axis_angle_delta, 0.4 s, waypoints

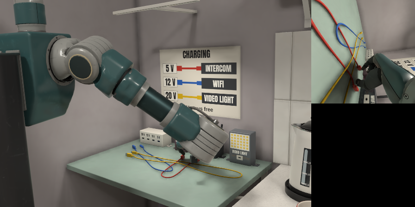R 585 -262 26, 66 7 -75, 15 96 23, 21, tips 17 21 125, 15 69 126, 6 44 75, -10 40 66, -22 39 60. Base. Camera -595 -589 455, 92 36 -17, 35 -93 -5

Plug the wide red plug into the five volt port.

position: -0.6 0.0 2.6; rotation: 0.75 -0.61 0.26 0.1; gripper: 1.7; thumb: -0.1 0.4 -0.1; index: 0.1 0.1 0.0; middle: 0.0 0.0 0.0; little: 0.0 0.0 0.0
base: 0.0 0.0 0.0
